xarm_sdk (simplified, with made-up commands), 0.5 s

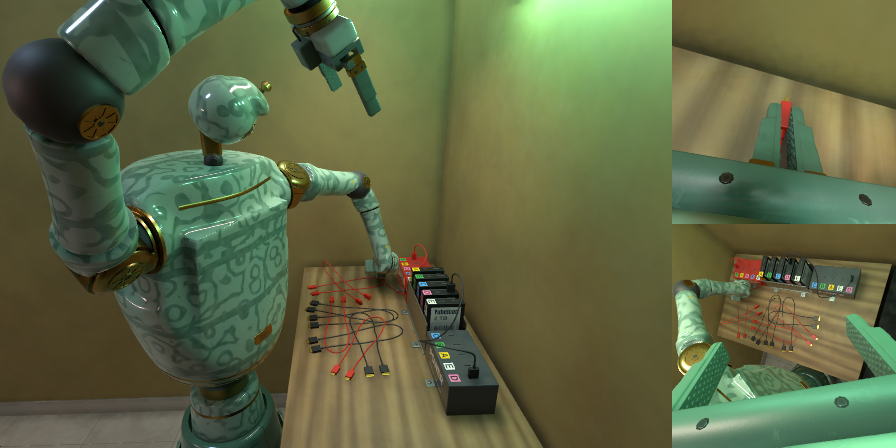R 367 21 690, 11 62 -78, 80 -52 -29, 110. L 123 718 15, -47 70 -54, 83 55 0, 8. Base. Camera 645 -542 700, -46 82 -34, 88 48 -2
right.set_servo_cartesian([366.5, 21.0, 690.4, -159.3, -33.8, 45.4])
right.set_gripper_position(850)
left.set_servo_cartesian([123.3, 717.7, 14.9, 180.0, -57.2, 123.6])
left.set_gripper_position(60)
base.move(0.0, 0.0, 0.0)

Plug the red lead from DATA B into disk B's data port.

right.set_servo_cartesian([366.6, 21.2, 690.5, -159.3, -33.8, 45.4])
left.set_servo_cartesian([148.8, 705.6, 78.8, 169.8, -48.7, 138.9])
left.set_gripper_position(0)
